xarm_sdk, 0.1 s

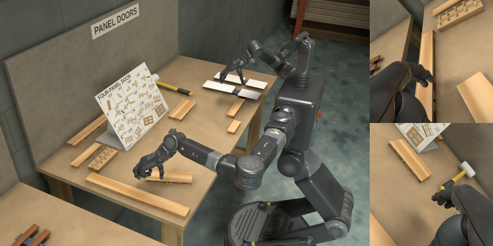R 399 -253 152, 0 0 -100, 94 34 0, 96, tips 15 -12 123, 21 106 124, 4 106 125, -13 107 122, -28 104 102. L 464 541 75, 0 1 -100, -93 -38 0, 76, tips 15 -1 125, 24 -92 125, 7 -92 125, -10 -41 66, -21 -39 60. Base. Camera -135 1474 1100, 35 -74 -57, -90 -44 1
right.set_servo_cartesian([399.1, -252.7, 151.6, 179.9, -0.1, 109.9])
right.set_gripper_position(850)
right.move_thumb(15.0, -12.1, 123.1)
right.move_index(21.1, 105.7, 124.2)
right.move_middle(4.0, 106.4, 125.3)
right.move_ring(-12.5, 106.8, 121.6)
right.move_little(-28.2, 104.4, 102.2)
left.set_servo_cartesian([464.3, 540.5, 75.4, -179.8, 0.3, -67.8])
left.set_gripper_position(673)
left.move_thumb(14.9, -1.1, 124.5)
left.move_index(24.0, -92.5, 125.4)
left.move_middle(6.8, -91.8, 125.3)
left.move_ring(-9.6, -40.6, 66.2)
left.move_little(-20.9, -38.7, 59.8)
base.move(0.0, 0.0, 0.0)

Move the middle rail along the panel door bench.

right.move_thumb(14.9, -12.0, 123.1)
right.move_index(21.1, 105.6, 124.3)
right.move_middle(3.9, 106.3, 125.3)
right.move_ring(-12.6, 106.7, 121.6)
right.move_little(-28.2, 104.3, 102.2)
left.set_servo_cartesian([459.7, 531.5, 75.4, -179.9, 0.0, -77.6])
left.set_gripper_position(675)
left.move_thumb(14.9, -1.0, 124.5)
left.move_index(24.0, -92.6, 125.4)
left.move_middle(6.8, -92.0, 125.3)
left.move_ring(-9.6, -40.6, 65.6)
left.move_little(-20.7, -38.6, 59.8)
base.move(0.0, -0.1, 0.0)
